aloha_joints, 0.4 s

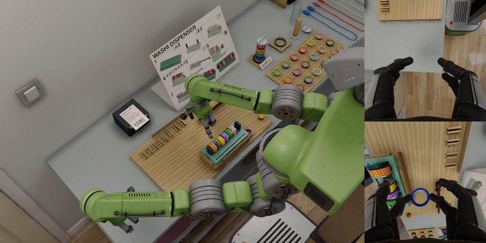R joints -33 12 66 19 36 -121 78, 524 61 147, 4 -9 -100, 100 -7 4, 99, tips 18 -81 144, 18 35 147, -18 15 148, -18 -38 147. L joints 53 7 76 21 134 147 72, 405 533 207, 9 -24 -97, -100 -1 -9, 49, tips 18 33 146, 18 -33 147, -18 -66 146, -18 46 147. Torso joints 774. Base. Camera -86 640 1462, 42 -33 -84, -68 -74 -5
[0.920, 0.121, 1.332, 0.373, 2.344, 2.564, 1.258, 0.39, 0.018, 0.033, 0.146, 0.018, -0.033, 0.147, -0.018, -0.066, 0.146, -0.018, 0.046, 0.147, -0.573, 0.212, 1.151, 0.332, 0.632, -2.116, 1.354, 0.79, 0.018, -0.081, 0.144, 0.018, 0.035, 0.147, -0.018, 0.015, 0.148, -0.018, -0.038, 0.147, 0.774, 0.000, 0.000, 0.000]

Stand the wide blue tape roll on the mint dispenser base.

[0.920, 0.125, 1.346, 0.362, 2.335, 2.577, 1.250, 0.39, 0.018, 0.033, 0.146, 0.018, -0.033, 0.146, -0.018, -0.066, 0.146, -0.018, 0.046, 0.146, -0.854, 0.516, 0.898, 0.099, 0.580, -2.477, 1.778, 0.78, 0.018, -0.081, 0.144, 0.018, 0.034, 0.147, -0.018, 0.004, 0.144, -0.018, -0.026, 0.145, 0.769, 0.000, 0.000, 0.000]
